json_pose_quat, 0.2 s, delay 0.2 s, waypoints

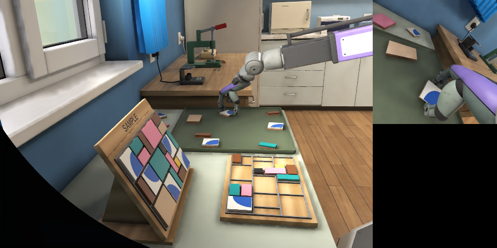R 728 -194 800, 0 0 -100, 73 -69 0, 50, tips 15 16 122, 24 82 124, 6 78 123, -8 31 76, -18 32 68. Base. Camera 777 1093 1205, 9 -94 -33, -100 -8 -4
{"arm": {"position": [0.728, -0.194, 0.800], "rotation": [0.001, 0.918, 0.396, 0.002], "gripper": 0.050, "thumb": [0.015, 0.016, 0.122], "index": [0.024, 0.082, 0.124], "middle": [0.006, 0.078, 0.123], "ring": [-0.008, 0.031, 0.076], "little": [-0.018, 0.032, 0.068]}, "base": [0.000, 0.000, 0.000]}

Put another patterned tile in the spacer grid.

{"arm": {"position": [0.728, -0.193, 0.804], "gripper": 0.033, "thumb": [0.016, 0.026, 0.120], "index": [0.024, 0.077, 0.124], "middle": [0.006, 0.070, 0.122], "ring": [-0.008, 0.029, 0.068], "little": [-0.016, 0.030, 0.059]}}
